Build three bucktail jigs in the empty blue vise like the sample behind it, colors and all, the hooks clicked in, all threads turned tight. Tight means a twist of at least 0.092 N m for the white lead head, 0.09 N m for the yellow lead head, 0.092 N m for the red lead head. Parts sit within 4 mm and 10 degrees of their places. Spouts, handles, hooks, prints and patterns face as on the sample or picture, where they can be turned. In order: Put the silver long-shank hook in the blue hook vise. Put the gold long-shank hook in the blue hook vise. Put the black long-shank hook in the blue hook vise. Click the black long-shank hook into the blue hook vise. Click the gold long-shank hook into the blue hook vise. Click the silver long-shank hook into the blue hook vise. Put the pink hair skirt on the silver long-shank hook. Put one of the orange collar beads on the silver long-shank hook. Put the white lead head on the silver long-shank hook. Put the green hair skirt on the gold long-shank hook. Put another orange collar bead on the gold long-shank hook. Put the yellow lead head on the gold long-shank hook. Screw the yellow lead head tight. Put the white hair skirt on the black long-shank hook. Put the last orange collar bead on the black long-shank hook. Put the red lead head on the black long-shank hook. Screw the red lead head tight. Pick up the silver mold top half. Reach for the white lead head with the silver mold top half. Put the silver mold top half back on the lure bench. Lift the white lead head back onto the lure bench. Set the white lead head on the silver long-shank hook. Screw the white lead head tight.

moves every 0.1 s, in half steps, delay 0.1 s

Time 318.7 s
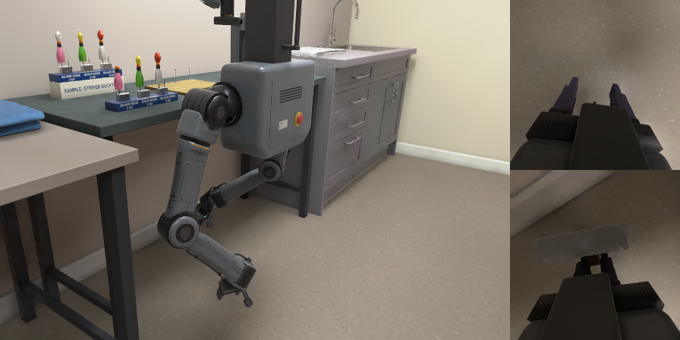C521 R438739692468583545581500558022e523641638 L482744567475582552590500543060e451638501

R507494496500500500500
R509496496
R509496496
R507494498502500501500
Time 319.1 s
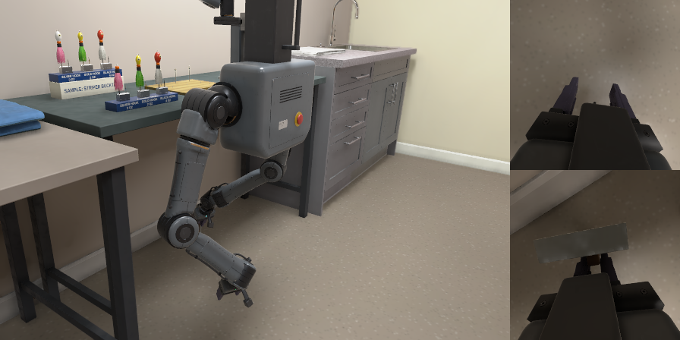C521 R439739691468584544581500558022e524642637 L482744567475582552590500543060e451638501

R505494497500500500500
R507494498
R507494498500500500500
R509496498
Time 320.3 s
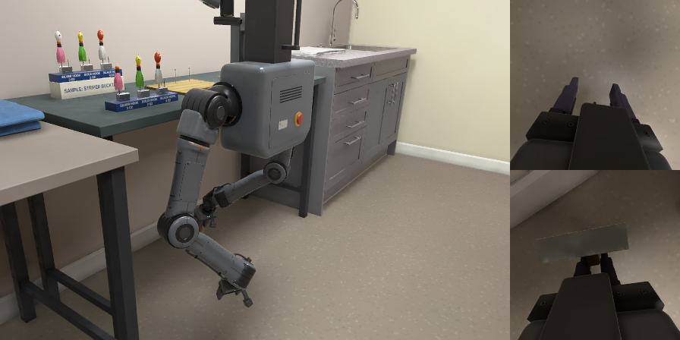C521 R442738689469585543581500558022e528642636 L482744567475582552590500543060e451638501

hold
hold
hold
hold
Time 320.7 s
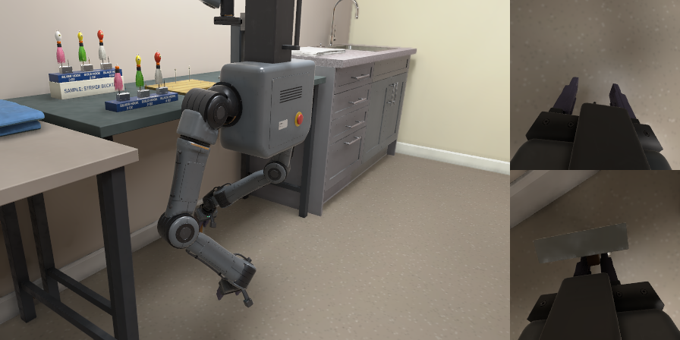C521 R442738689469585543581500558022e528642636 L482744567475582552590500543060e451638501

hold
R504494501500500500500
R510494503
R514494504
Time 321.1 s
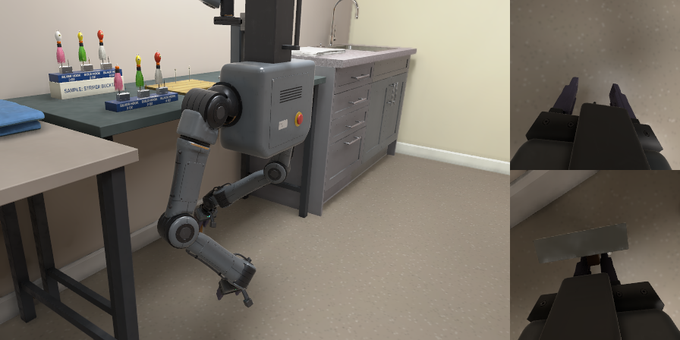C521 R442738689470585542581500558022e528642636 L482744567475582552590500543060e451638501

R514496504
R512496503500500500500
R512494503
R512494503500500500500
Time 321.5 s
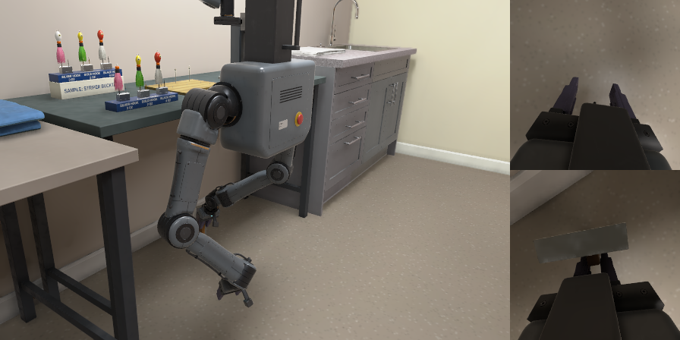C521 R445738689470586542581500558022e531643636 L482744567475582552590500543060e451638501

R512496503
R512496503500500500500
R512494501
R508494502
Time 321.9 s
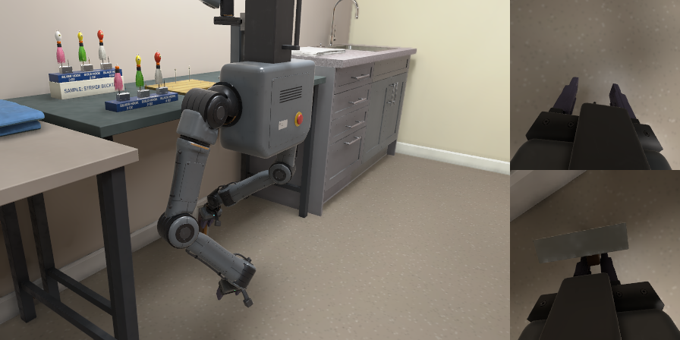C521 R448738690471587540581500558022e533643635 L482744567475582552590500543060e451638501

hold
hold
hold
hold
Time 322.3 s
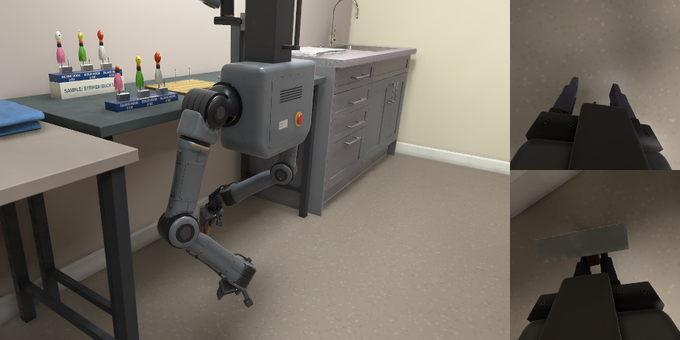C521 R449738690471587540581500558022e534643635 L482744567475582552590500543060e451638501

R504494501500500500500
R510494503
R514496504
R514496502
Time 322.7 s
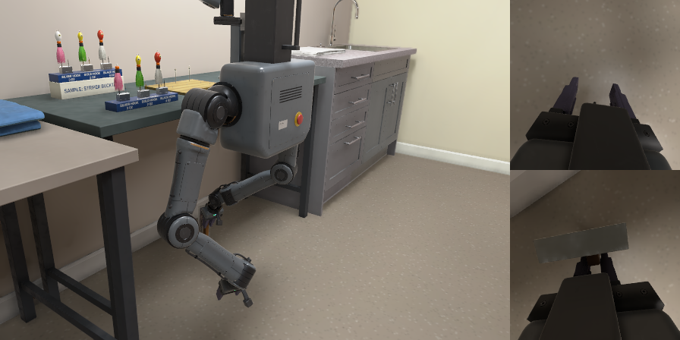C521 R450738690472587540581500558022e535643635 L482744567475582552590500543060e451638501

R512494501500500500500e515502506
R510494503
R511494505
R512494503500500500500
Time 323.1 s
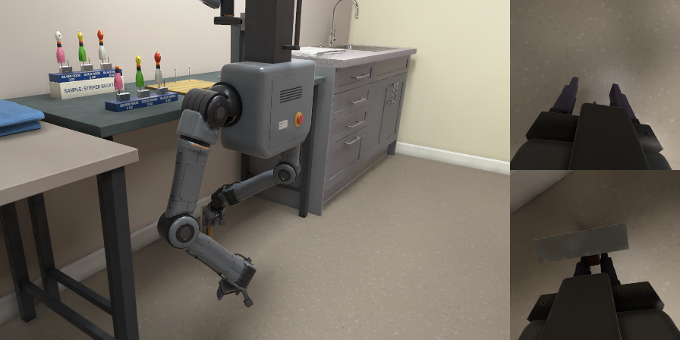C521 R453738690472588539581500558022e538643636 L482744567475582552590500543060e451638501

R512496501
R512496501
hold
hold
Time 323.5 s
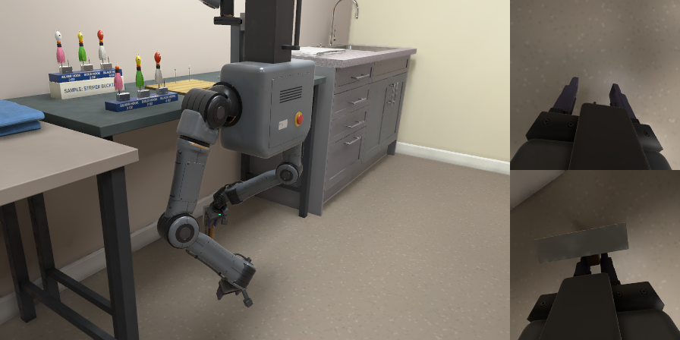C521 R456738690473588538581500558022e541643636 L482744567475582552590500543060e451638501

hold
hold
hold
R504494499
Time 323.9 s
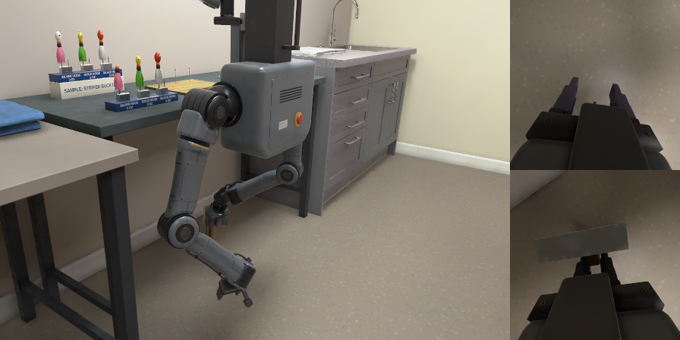C521 R456738690473588538581500558022e541643636 L482744567475582552590500543060e451638501

R509494498500500500500
R509496496
R509496496
R509496496500500500500
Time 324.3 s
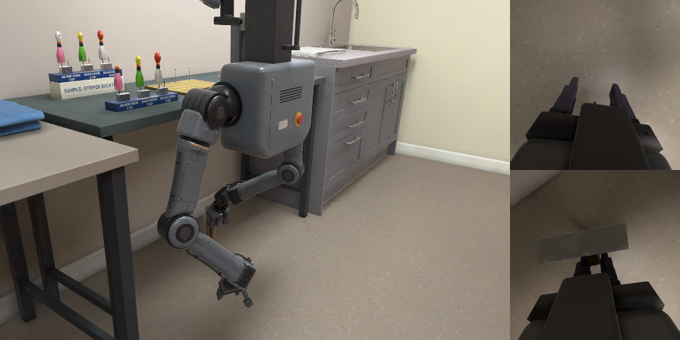C521 R457738689473589537581500558022e542643635 L482744567475582552590500543060e451638501

R507494498
R507494498
R507494496
R509496496500500500500
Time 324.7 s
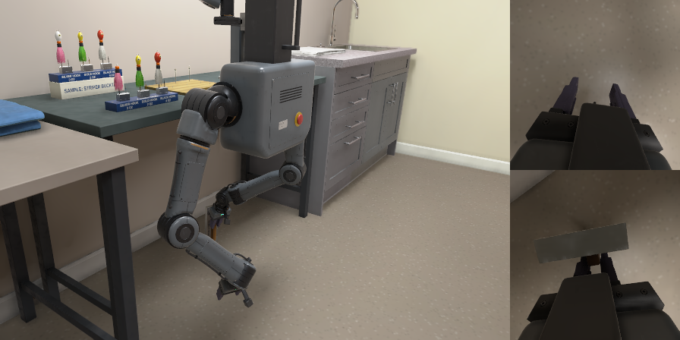C521 R459738688473589537581500558022e544643634 L482744567475582552590500543060e451638501

R507496496
hold
hold
hold
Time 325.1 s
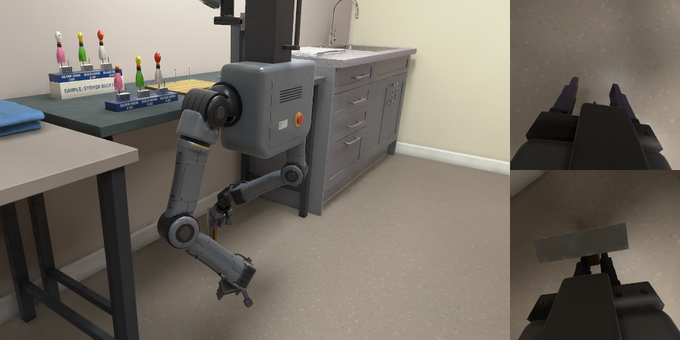C521 R461738687474590536581500558022e545643634 L482744567475582552590500543060e451638501

hold
R502494499
R507494496500500500500
R510496492
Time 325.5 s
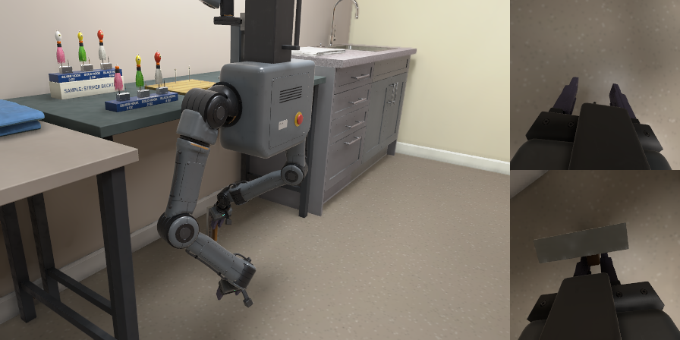C521 R461737687474590536581500558022e546643634 L482744567475582552590500543060e451638501

R508496494
R506496493
R506494493500500500500
R508494494
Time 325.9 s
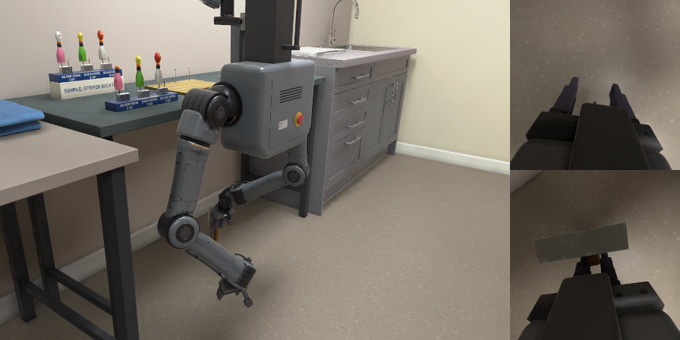C521 R463738685474590535581500558022e547643633 L482744567475582552590500543060e451638501

R507494496
R508496494
R506496493
R503496497500500500500
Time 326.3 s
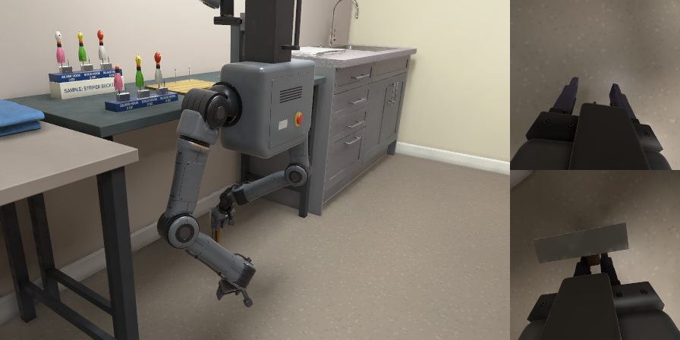C521 R464737683475590535581500558022e549643632 L482744567475582552590500543060e451638501

hold
hold
hold
hold
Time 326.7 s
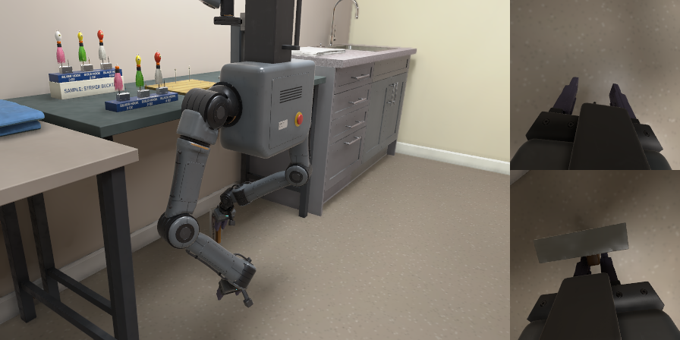C521 R465738683475591534581500558022e549643631 L482744567475582552590500543060e451638501

R503494497
R506494493
R508496492
R508496494
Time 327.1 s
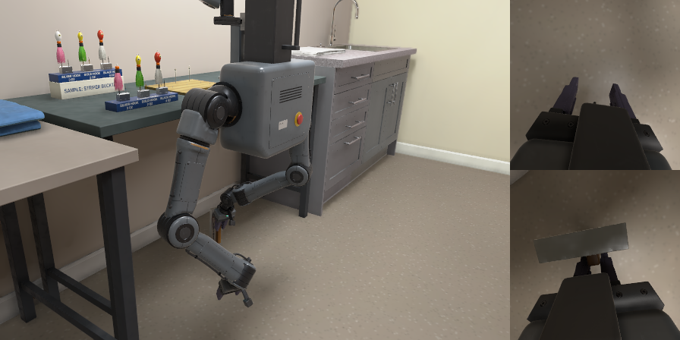C521 R465737682475591534581500558022e550643631 L482744567475582552590500543060e451638501

R508496494500500500500
R506494493
R506494493
R506496493
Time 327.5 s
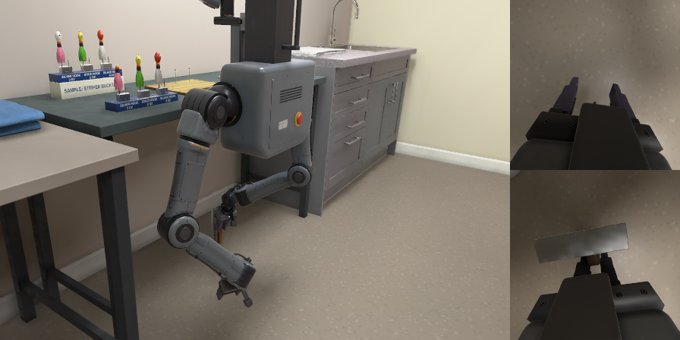C521 R467737680476591534581500558022e552642630 L482744567475582552590500543060e451638501

R508496494500500500500
R508496494
hold
hold
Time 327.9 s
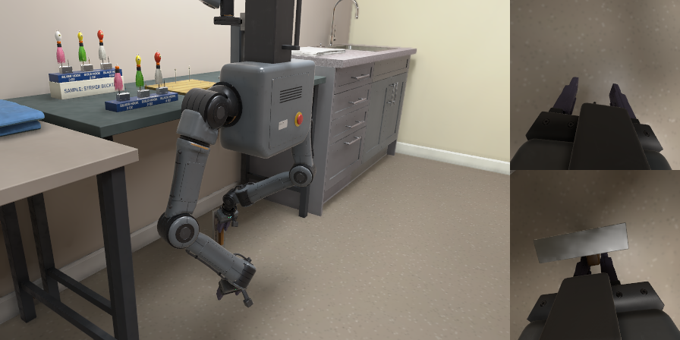C521 R469737678476591533581500558022e553642629 L482744567475582552590500543060e451638501

R498494501
hold
hold
R503494497
R506494493
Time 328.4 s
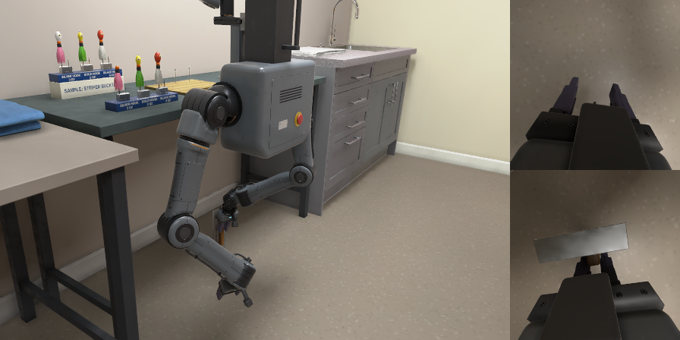C521 R469737678476591533581500558022e553642629 L482744567475582552590500543060e451638501

R508496492
R508496492
R508496492
R506496493
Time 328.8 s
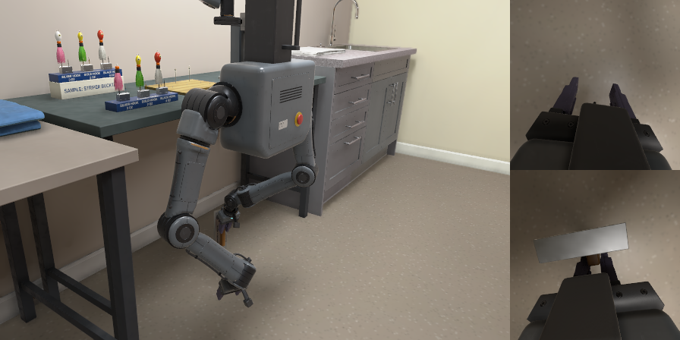C521 R471737676476591533581500558022e555642628 L482744567475582552590500543060e451638501

R506496493500500500500
R506494491
R506494491
R506496493
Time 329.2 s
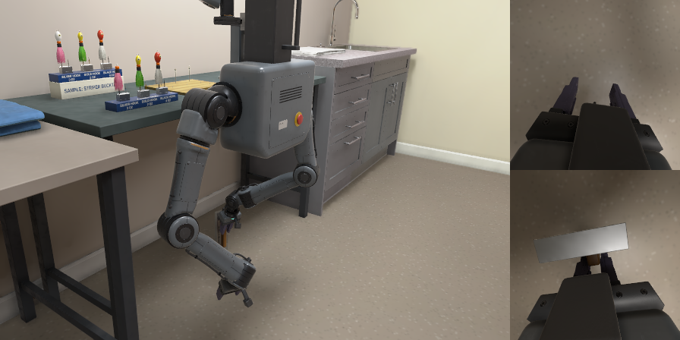C521 R472737674477592532581500558022e557642626 L482744567475582552590500543060e451638501

R505496497
hold
hold
R502496499
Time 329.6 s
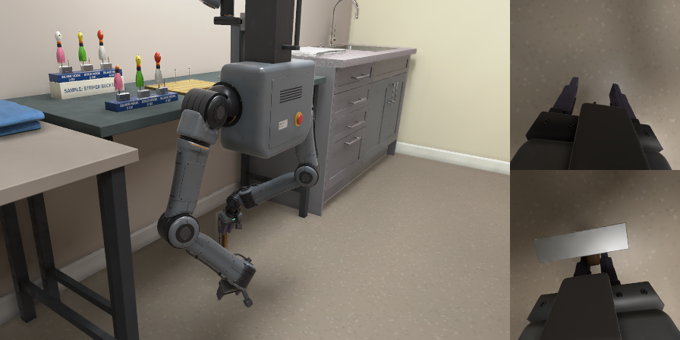C521 R473737673477592532581500558022e558641626 L482744567475582552590500543060e451638501

R506496493
R509496490
R509494490
R506494491
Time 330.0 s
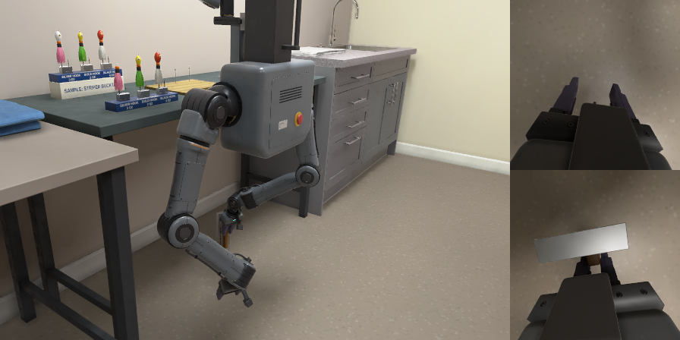C521 R475737672477592532581500558022e559641625 L482744567475582552590500543060e451638501

R506494493
R506496493
R508496494
R508496494
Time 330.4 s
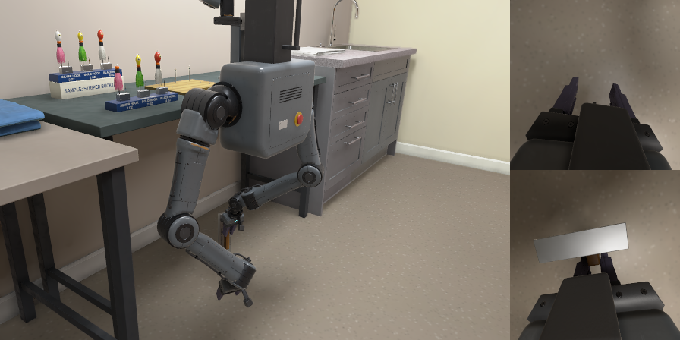C521 R476737670477592532581500558022e561641624 L482744567475582552590500543060e451638501

R508494494
hold
R500496500
R498496501
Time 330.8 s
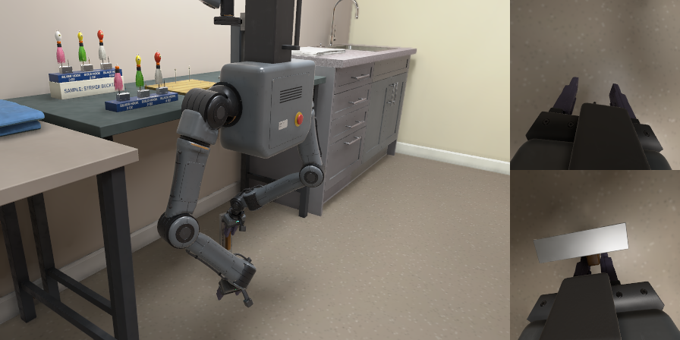C521 R478737668477592532581500558022e562640623 L482744567475582552590500543060e451638501

hold
hold
R497494505
R493492511
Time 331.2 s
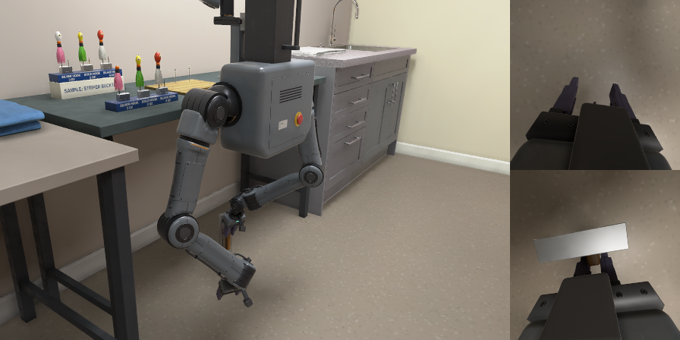C521 R477737668477592532581500558022e562640623 L482744567475582552590500543060e451638501

R492482514502498501500
R493472517502494501500
R499460518503490503500
R508452517503486503500
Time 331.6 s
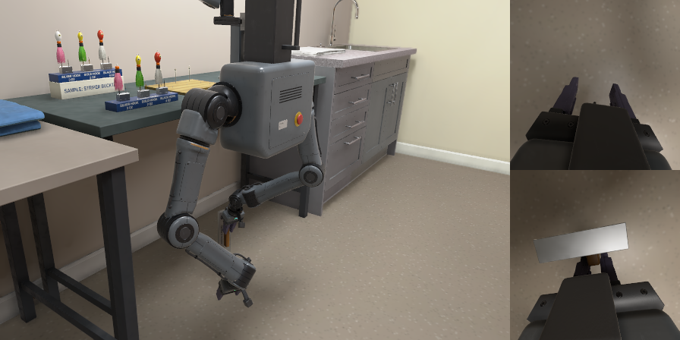C521 R476734671476592532579500561022e562640625 L482744567475582552590500543060e451638501

R513448512503486503500
R511448513503486503500
R506456510504488501500
R501466511504492501500
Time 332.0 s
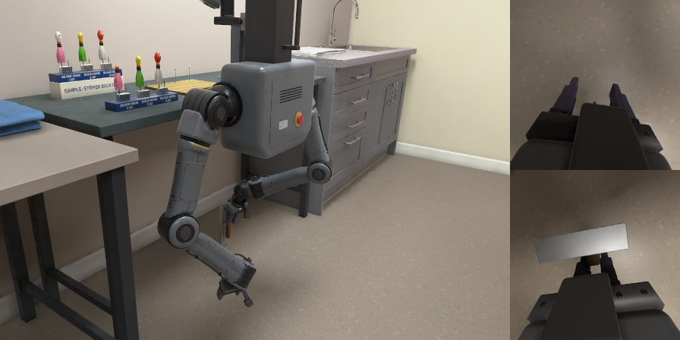C521 R478723674471591530572500569022e570637626 L482744567475582552590500543060e451638501

R498480506e512494509
R499492504501498502500
hold
R502496501
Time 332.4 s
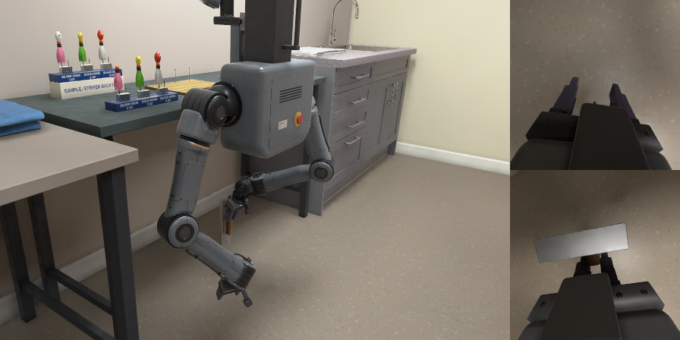C521 R478721674470591529570500571022e573636628 L482744567475582552590500543060e451638501

hold
hold
B500498500
B500492500
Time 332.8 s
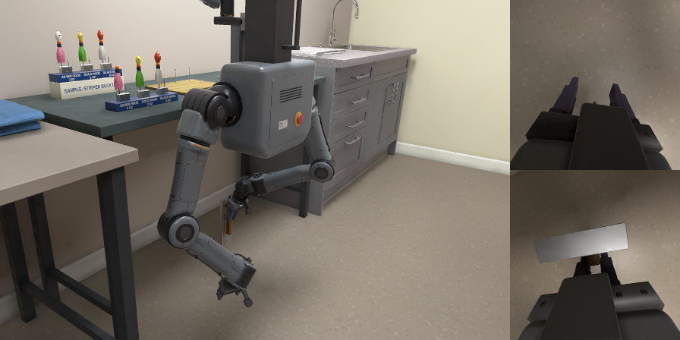C521 R478721674470591529570500571022e573636628 L482744567475582552590500543060e451638501

B501482500
B501473500
B501464501
B502457501
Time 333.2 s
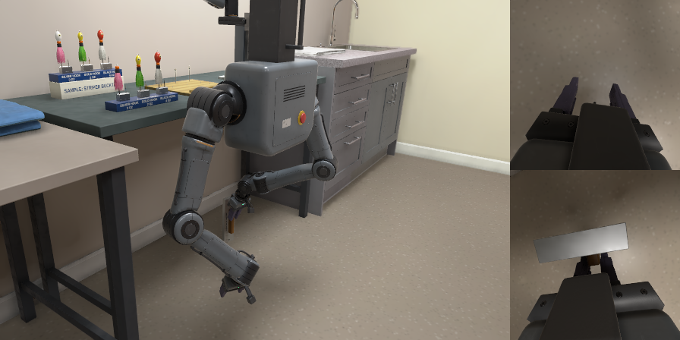C521 R482721680470591529570500571022e576636634 L486744573475582552590501543060e454638506

B502450500
B502444500
B502439501
B502436501
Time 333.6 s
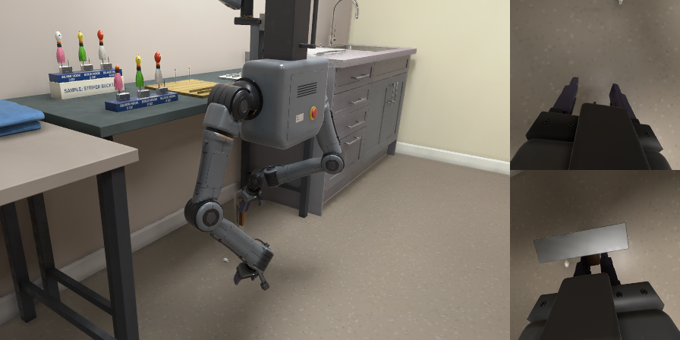C521 R495721701470591529570500571022e588636652 L499744593475582552590500543060e466638525

B502433501
B503432501
B503432501
B502434500
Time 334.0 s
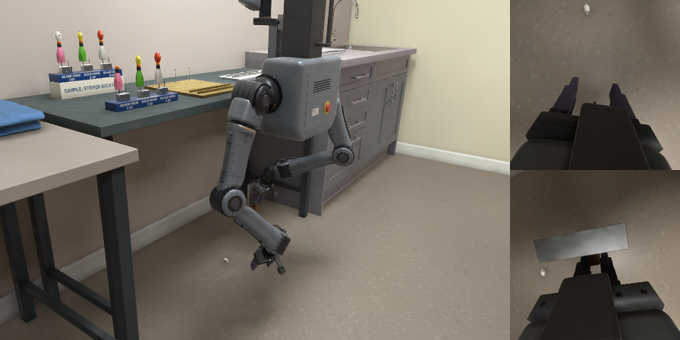C521 R512721726470591529570500572022e604636677 L516744619475582552590500543060e482638549

B502437500
B502440501
B502445501
B502452501
